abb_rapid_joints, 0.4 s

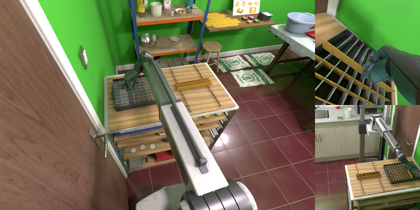R joints -7 87 300 38 -85 -90, 803 204 955, 0 2 -100, -6 100 2, 0, tips 15 41 122, 24 54 121, 8 54 123, -8 29 64, -17 31 56. Torso joints 698. Base. Head -10 50. Camera 30 159 1673, 63 -11 -77, -17 -99 0
MoveAbsJ [-6.6,86.7,299.9,38.3,-85.2,-89.5], vmax, fine, tool0;
g_MoveTo 0.0;
Set_thumb [15.0,41.2,122.2];
Set_index [23.6,53.7,120.9];
Set_middle [7.8,53.7,123.3];
Set_ring [-8.1,28.8,63.7];
Set_little [-17.4,30.6,56.2];
Set_torso [698.0];
Set_base [0.0,0.0,0.0];
Set_head [-9.8,50.3];

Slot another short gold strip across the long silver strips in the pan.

MoveAbsJ [-6.7,86.6,297.7,38.0,-84.4,-89.9], vmax, fine, tool0;
Set_thumb [16.7,56.7,115.3];
Set_index [22.4,48.4,118.8];
Set_middle [5.8,43.9,118.4];
Set_ring [-7.7,28.2,63.0];
Set_little [-16.7,30.5,56.8];
Set_base [0.0,0.1,0.0];
